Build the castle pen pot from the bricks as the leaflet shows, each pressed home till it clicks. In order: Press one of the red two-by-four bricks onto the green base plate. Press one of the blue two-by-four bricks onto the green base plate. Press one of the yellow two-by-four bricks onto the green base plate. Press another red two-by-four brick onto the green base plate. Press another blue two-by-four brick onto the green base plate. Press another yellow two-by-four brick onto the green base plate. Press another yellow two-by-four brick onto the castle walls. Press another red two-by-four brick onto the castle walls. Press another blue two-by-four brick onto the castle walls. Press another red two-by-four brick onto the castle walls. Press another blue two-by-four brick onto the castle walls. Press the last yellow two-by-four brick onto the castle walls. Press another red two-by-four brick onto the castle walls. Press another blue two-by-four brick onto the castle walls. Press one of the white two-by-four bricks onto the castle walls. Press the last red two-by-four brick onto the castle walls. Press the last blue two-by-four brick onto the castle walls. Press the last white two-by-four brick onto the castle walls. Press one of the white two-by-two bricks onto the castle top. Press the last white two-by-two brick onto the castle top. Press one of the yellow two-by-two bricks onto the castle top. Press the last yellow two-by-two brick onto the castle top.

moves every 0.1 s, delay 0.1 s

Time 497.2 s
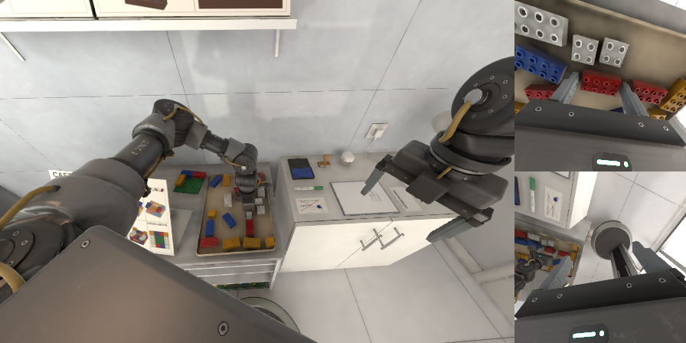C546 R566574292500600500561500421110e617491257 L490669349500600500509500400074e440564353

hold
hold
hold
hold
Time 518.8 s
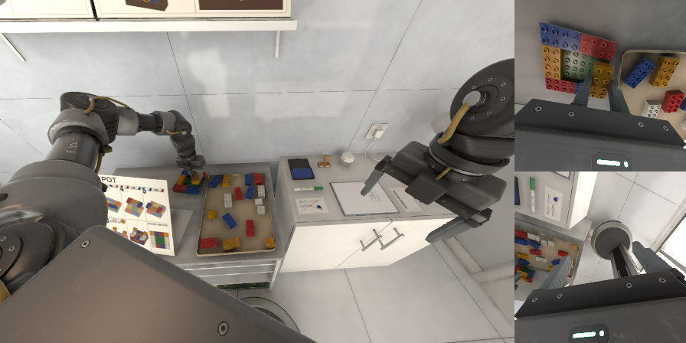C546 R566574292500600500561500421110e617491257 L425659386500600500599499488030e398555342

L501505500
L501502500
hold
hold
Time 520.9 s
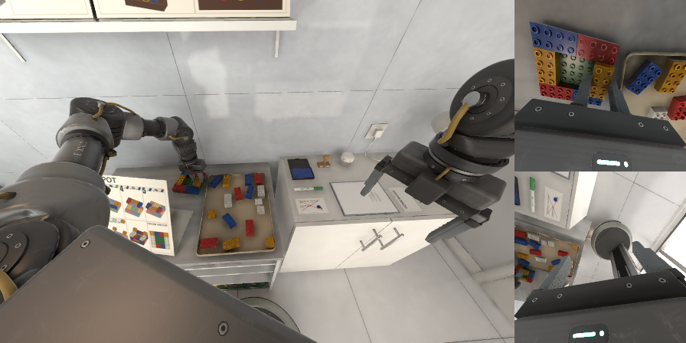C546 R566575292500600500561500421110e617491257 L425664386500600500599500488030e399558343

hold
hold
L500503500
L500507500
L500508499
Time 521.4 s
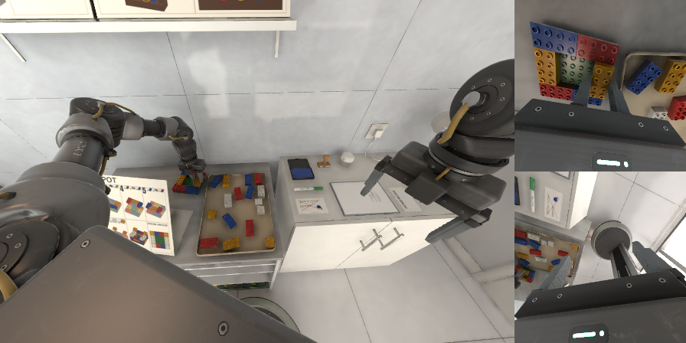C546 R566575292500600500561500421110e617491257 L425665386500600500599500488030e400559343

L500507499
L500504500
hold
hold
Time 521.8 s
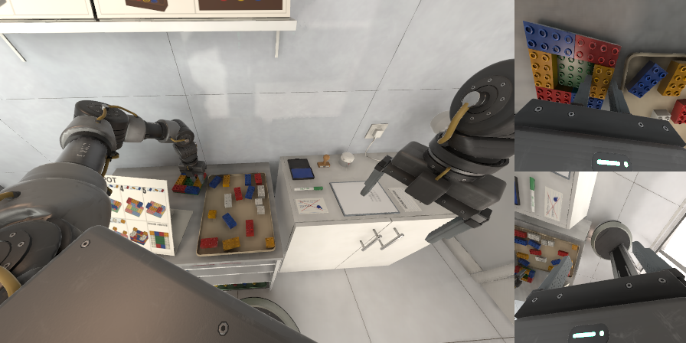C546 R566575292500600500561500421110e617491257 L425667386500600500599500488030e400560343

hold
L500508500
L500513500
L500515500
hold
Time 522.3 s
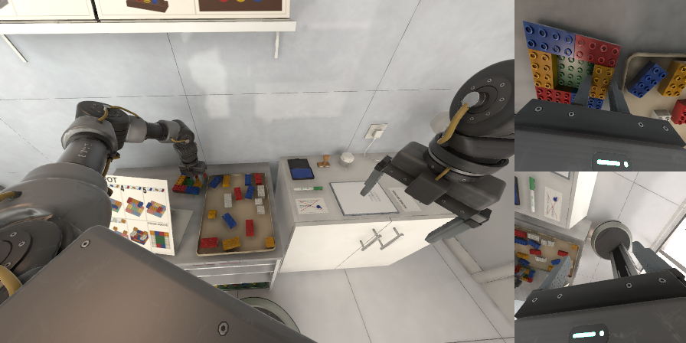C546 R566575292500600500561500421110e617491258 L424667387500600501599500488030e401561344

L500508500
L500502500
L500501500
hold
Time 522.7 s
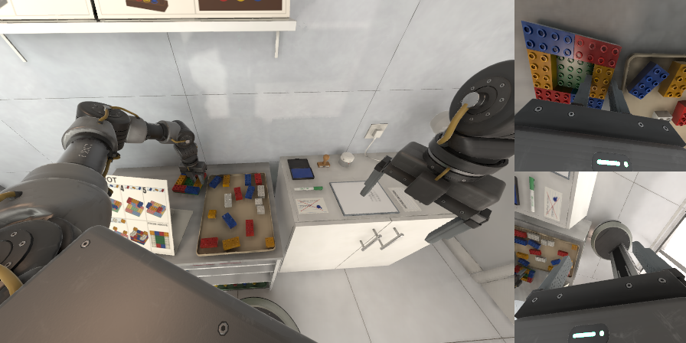C546 R566575292500600500561500421110e617491257 L425668386500600501599500488030e400561343

hold
hold
L500500500499500500512
hold
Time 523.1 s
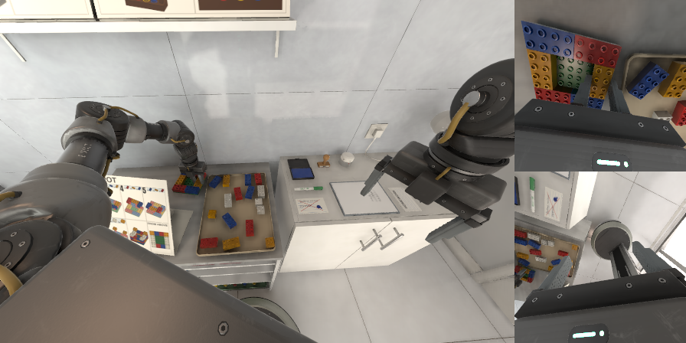C546 R566575292500600500561500421110e617491257 L425668386500600501599500488030e400561343

L500501500
hold
L500498499
L500489499
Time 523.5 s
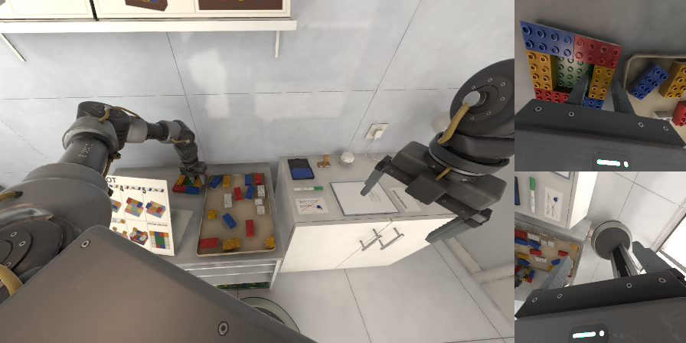C546 R566575292500600500561500421110e617491257 L425668386500600500599500488042e401561343

L501481499
L506481495
L512486487500498500530
L524493472500495500500
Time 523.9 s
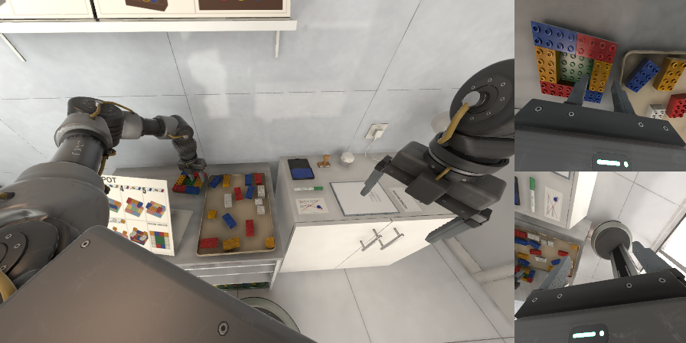C546 R566575292500600500561500421110e617491257 L426662385500600500599500488042e399557342

L535498457500493500500e496497498
L540500449500493500500e503499502
L541500446500492500500
L540500444499492500500
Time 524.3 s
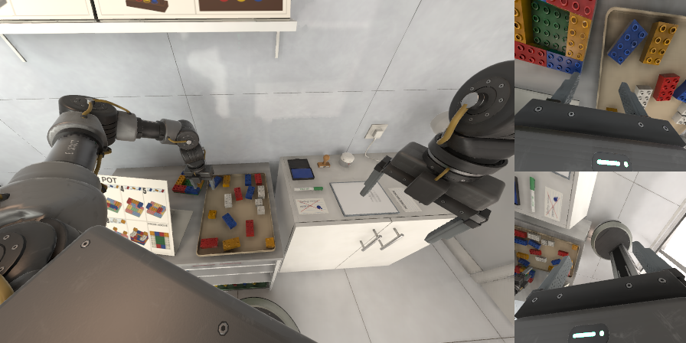C546 R566575292500600500561500421110e617491257 L439661369500600500600500497072e398556342

L538500442499492500500
L536500442500492499500
L534501440499492499500e531508512
L533500440499492500500
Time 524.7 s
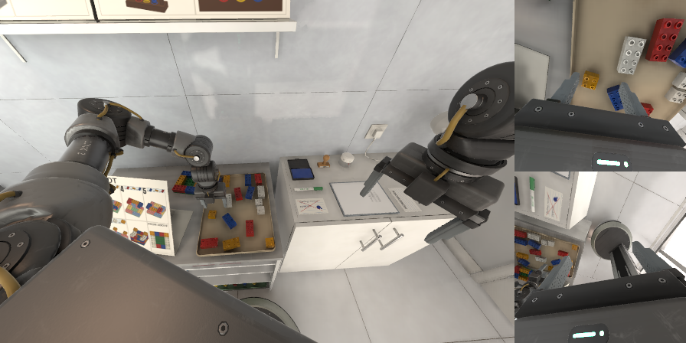C546 R566575292500600500561500421110e617491257 L456661344500600501600500509072e404560345

L531500441499492500500
L527502446499492500500
L522504454500493500500
L514506468500495500500
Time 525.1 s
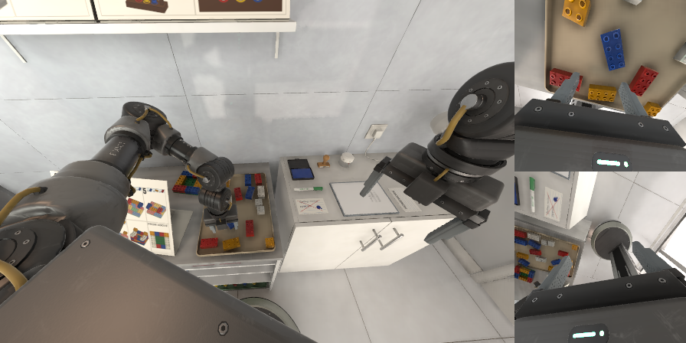C546 R566575292500600500561500421110e617491258 L470661320500600500598500520072e425565351

L507507483
L503505494
L501503498
L500501500
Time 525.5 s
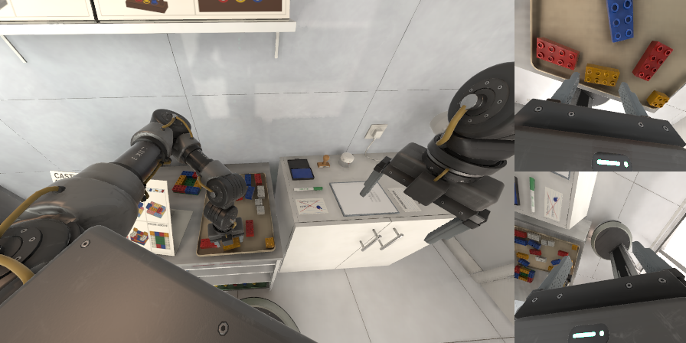C546 R566575292500600500561500421110e617491258 L474663311500600500597500525072e436570352

hold
hold
L501503502500498500500
L501507503500497500500
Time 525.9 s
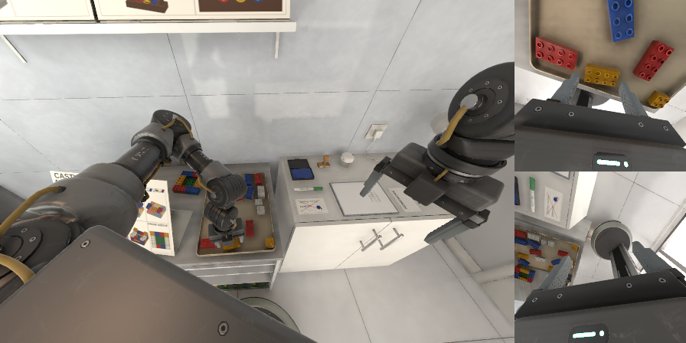C546 R566575292500600500561500421110e617491258 L474664311500600500597500525072e436571351

L500511502
L500513501500499500500
L500511500e500506499
L500508499
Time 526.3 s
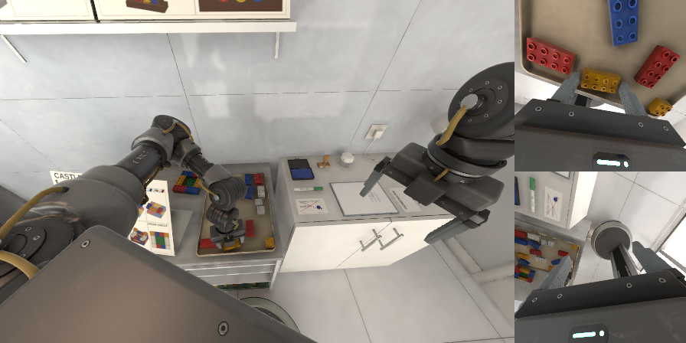C546 R566575292500600500561500421110e617491257 L475669311500600500596500528072e435574351

hold
L500501500
L500500500500500500479
hold
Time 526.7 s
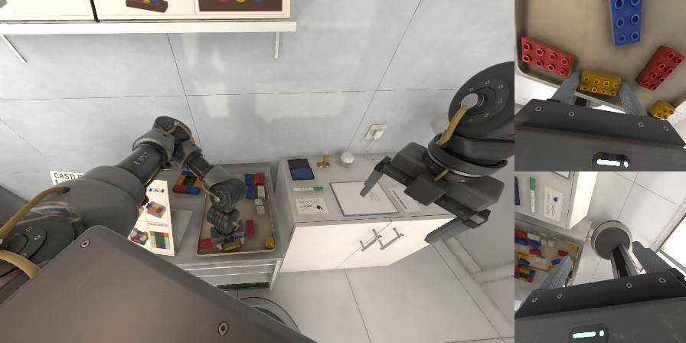C546 R566575292500600500561500421110e617491257 L475670311500600500596500528072e435575350

hold
hold
hold
hold
L500492500
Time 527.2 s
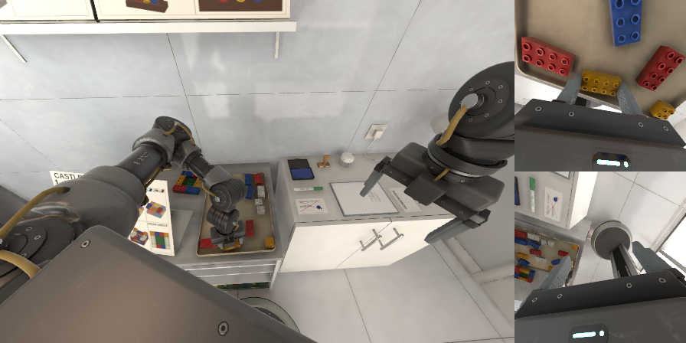C546 R566575292500600500561500421110e617491257 L475670311500600500596500528062e435575350

L500484500
L500479500
L499477500
L498481505500497500500
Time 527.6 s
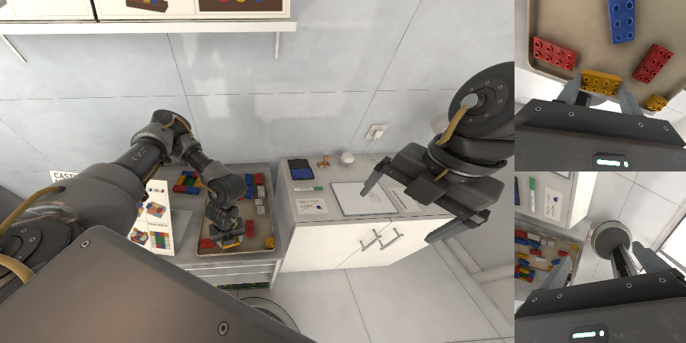C546 R566575292500600500561500421110e617491257 L475663311500600500596500528062e436570351

L496488512500491500500
L493495523500482500500
L489499535500474500500
L485500541500469500500
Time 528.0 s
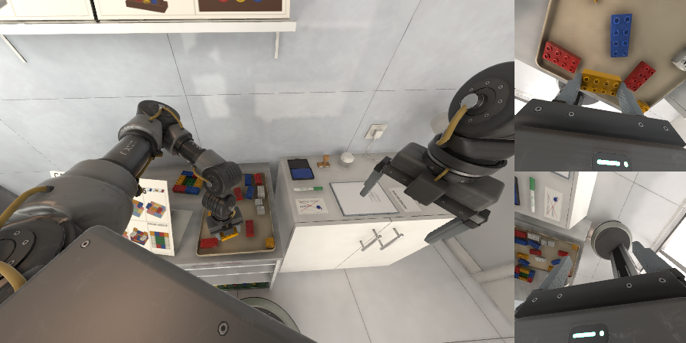C546 R566575292500600500561500421110e617491258 L472659319500600500589500546062e430564352

L484500543500468500500
L485500543500468500500e470489494
L484500543500467500500
L484499542500467500500
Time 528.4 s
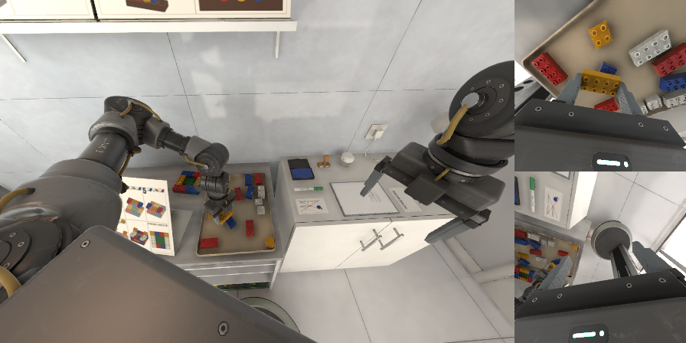C546 R566575292500600500561500421110e617491257 L465658337500600500557500582062e415560349

L483499542501468500500
L481500541501468500500
L480500541501468500500
L479500539500468500500
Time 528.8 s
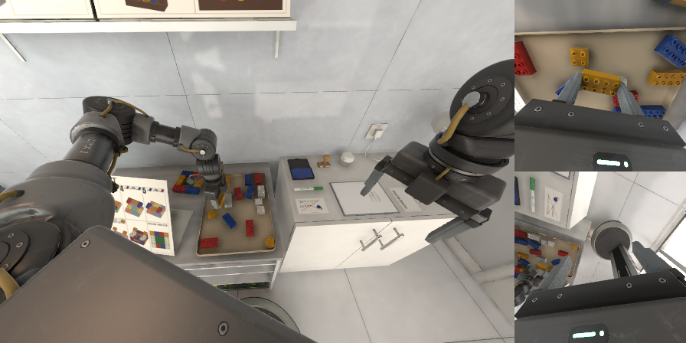C546 R566575292500600500561500421110e617491257 L457658355500600500511500599062e406558346

L477500539500468500500e493498497
L476500538500468500500
L474500537501468500500
L472500535501467501500
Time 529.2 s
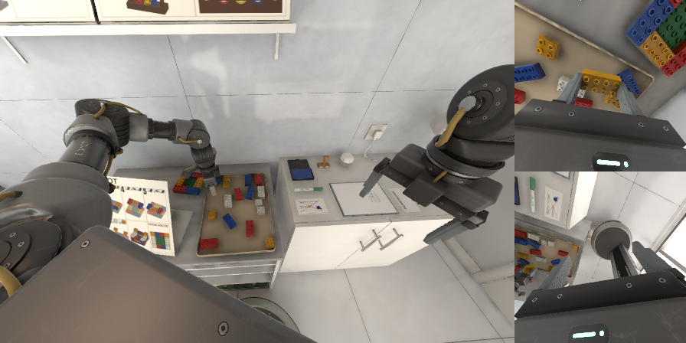C546 R566576292500600500561500421110e617491258 L447659372500600499463501593062e402559344

L470499535500467501500
L469500533500468500500
L468500531501468500500
L466500529501468500500
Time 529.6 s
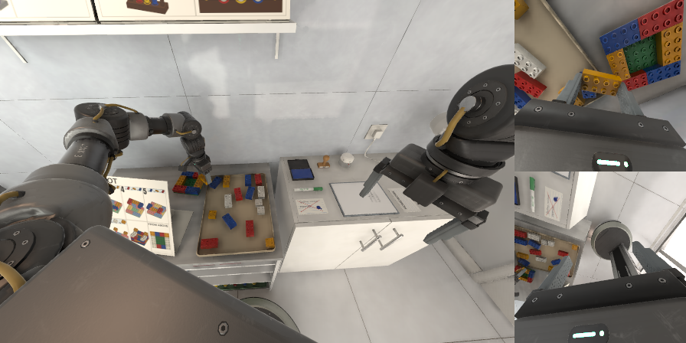C546 R566576292500600500561500421110e617491258 L433659387500600499423501564062e401561343

L464500526500469500500
L466499523500471501500
L471500518500476501500
L480501511501484501500
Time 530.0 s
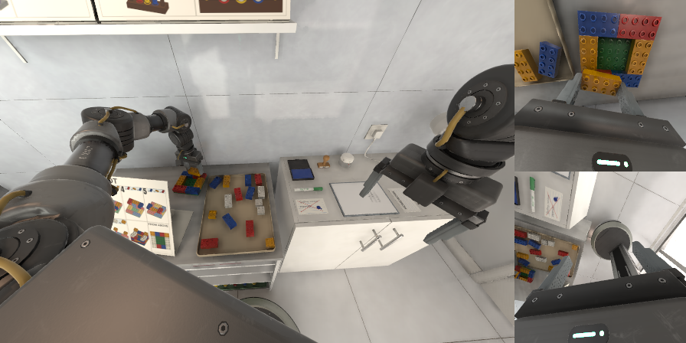C546 R566576292500600500561500421110e617491258 L418659397500600499403500524062e403564344

L491503505501492500500
L496505502
L499507500500499500500
L500505500
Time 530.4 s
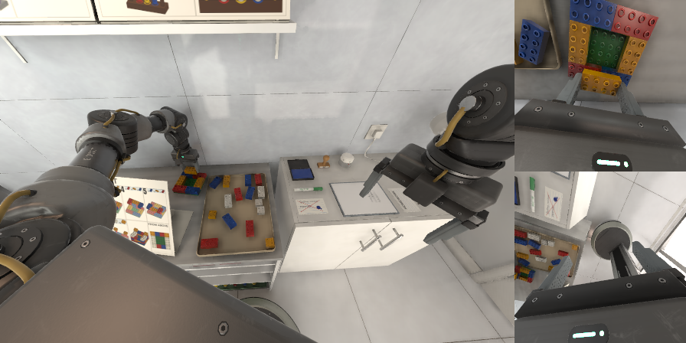C546 R566576292500600500561500421110e617491258 L414661399500600500401500513062e405566344

L501502500
L501501500
hold
hold
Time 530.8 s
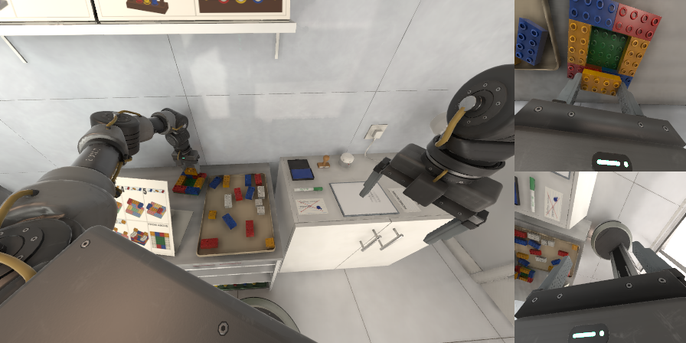C546 R566576292500600500561500421110e617491258 L414662399500600500401500512062e405567344

hold
Re499504496 L500502500
L501505500
L501506500
L500505501
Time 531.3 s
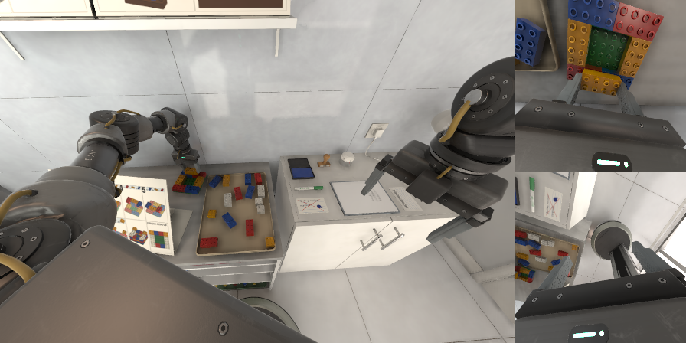C546 R566574292500600500561500421110e617490257 L414661399500600500401500512062e405566344

L500504500
L500502500
hold
hold
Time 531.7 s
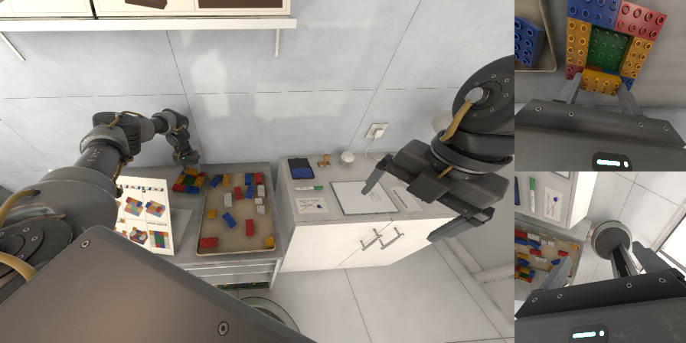C546 R566574292500600500561500421110e617490257 L414663400500600500401500512062e406568345

L500508500
L500513500
L500514500
L500512500
L500507500
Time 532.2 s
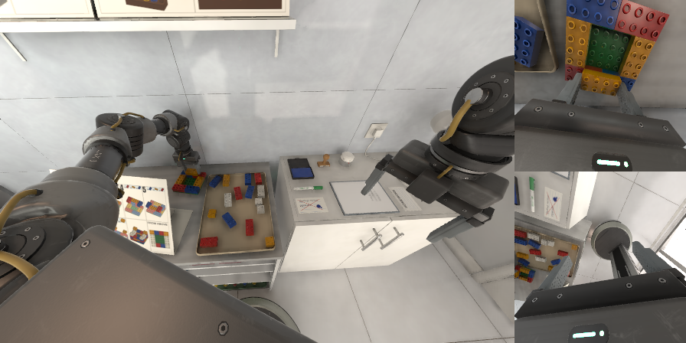C546 R566574292500600500561500421110e616491258 L414664401500600501401500512062e407569346

L500502500
L500500500
hold
L500500499
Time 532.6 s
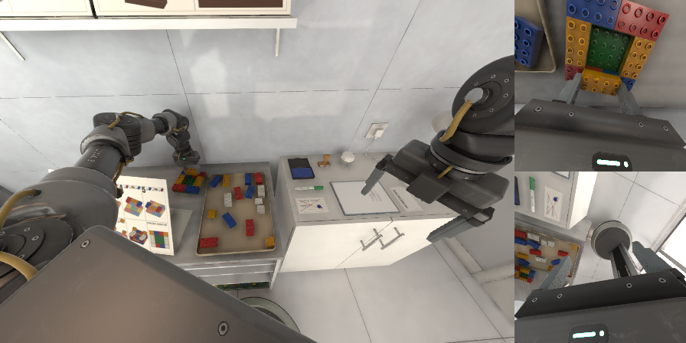C546 R566574292500600500561500421110e617490257 L414663400500600500401500512062e406568344

hold
hold
hold
L500500500500499500512
hold
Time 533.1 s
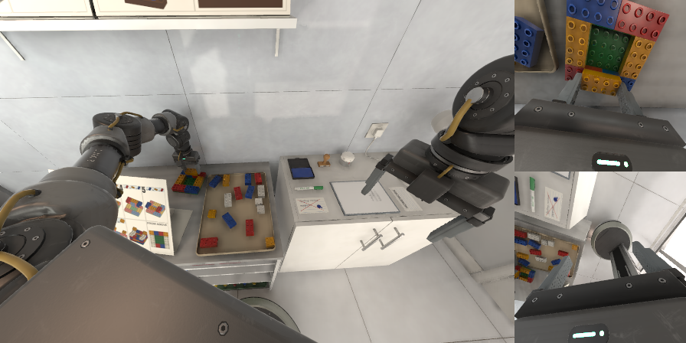C546 R566574292500600500561500421110e617490257 L414664400500600500401500512062e406568345

hold
hold
hold
hold
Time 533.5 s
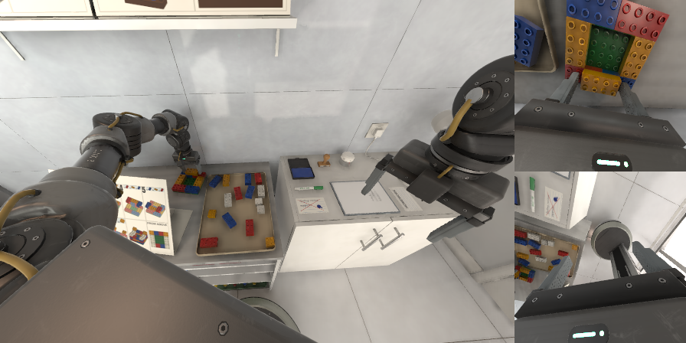C546 R566574292500600500561500421110e617490257 L414664400500600500401500511074e406568344

L500495500
L500485500
L503480498500502500500
L508482495500505500500
L520488490499511500500
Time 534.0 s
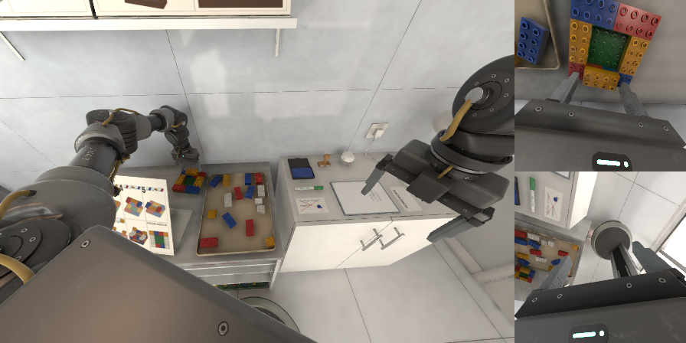C546 R566574292500600500561500421110e617490257 L415659399500600500401500512074e404565344

L536495482499520500500
L549499476500527500500e500493500
L553500473500530500500e507494504
L555500472500531500500e513497506
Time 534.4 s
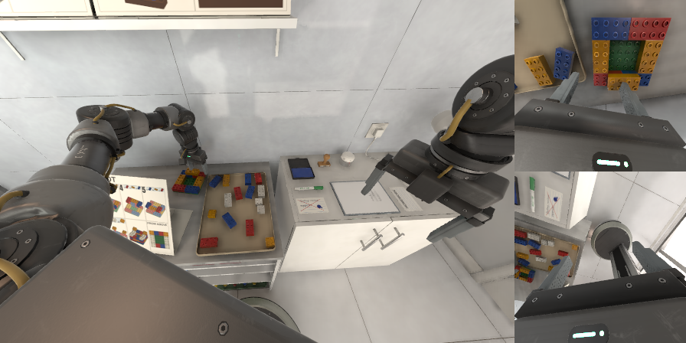C546 R566574292500600500561500421110e617490257 L429656393500600500408500539074e403562344

L555500473500531500500e519499508
L555500473499531500500e523499508
L554500473499530500500e529499510
L551502474500529500500
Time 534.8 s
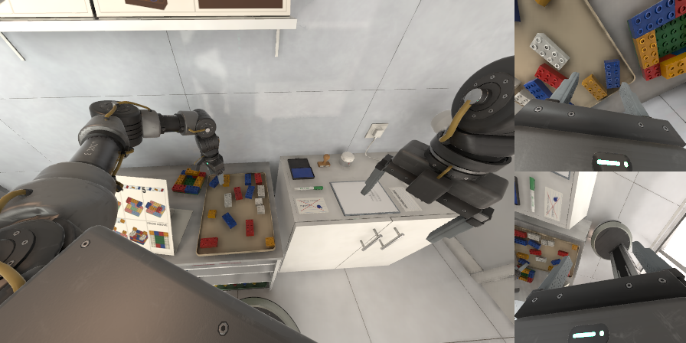C546 R566574292500600500561500421110e617490257 L453656381500600500436500577074e410561347

L547504477500526499500
L536509482499520500500
L522514489499512500500
L509515495500506500500
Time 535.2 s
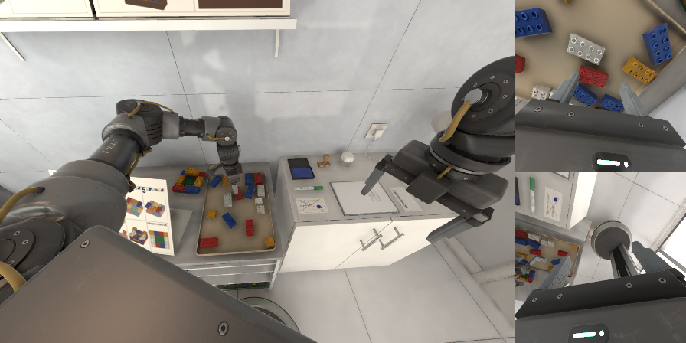C546 R566574292500600500561500421110e617491257 L473658372499600500469500595074e423562351

L503510498
L500505500500500499500
hold
hold
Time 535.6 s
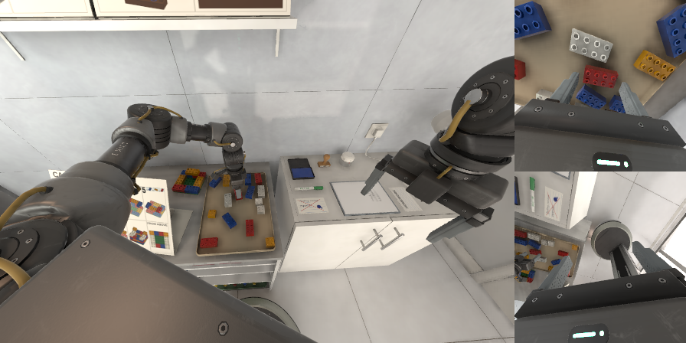C546 R566574292500600500561500421110e617490257 L476662370500600500474500597074e426565351

hold
L500503500
L500507500
L500511500
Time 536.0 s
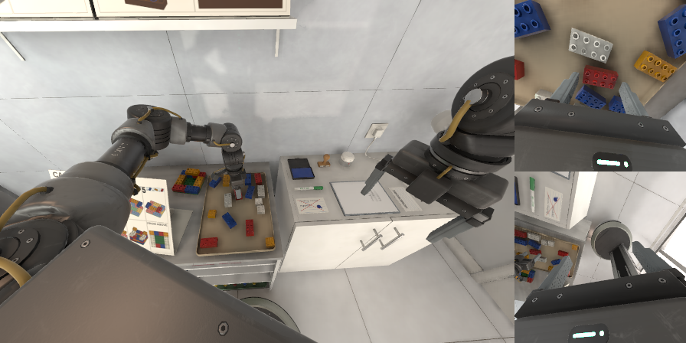C546 R566574292500600500561500421110e617491257 L475663371500600500474500597074e425566351

L500513500
L500511499
L500508500
hold
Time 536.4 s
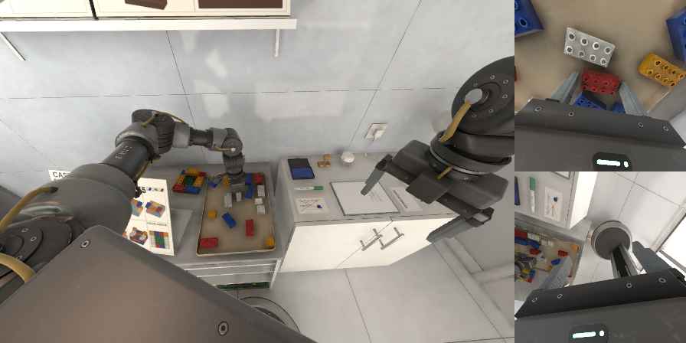C546 R566574292500600500561500421110e617491257 L475668371500600500474500597074e426569350

hold
L500500499500500500477
hold
hold
